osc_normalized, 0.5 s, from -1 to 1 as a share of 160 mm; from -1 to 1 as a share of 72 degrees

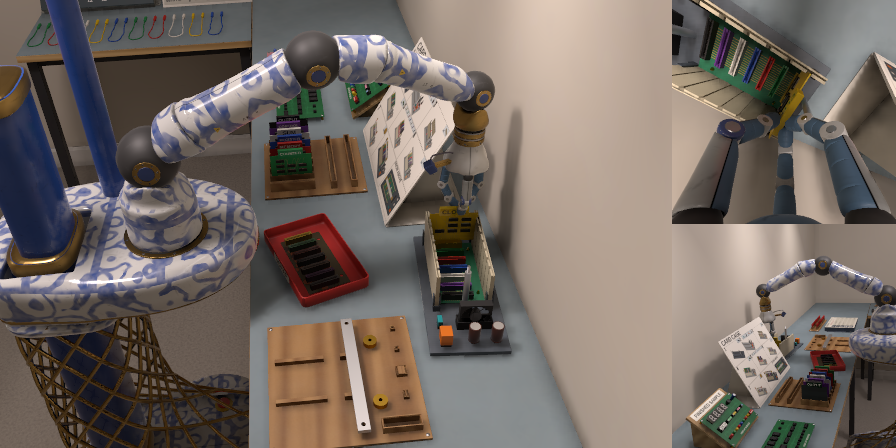R 648 58 123, -4 -8 -100, 8 99 -8, 5, tips 0 -13 147, 7 6 144, -6 6 144. Base. Camera 320 -1063 1003, 5 78 -63, 100 -9 -3

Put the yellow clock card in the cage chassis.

[-0.004, 0.000, -0.030, 0.000, 0.000, 0.000, 1.00, 0.000, 0.000, 0.000, 0.000, 0.000, 0.000, 0.000, 0.000, 0.000, 0.000, 0.000, 0.000]
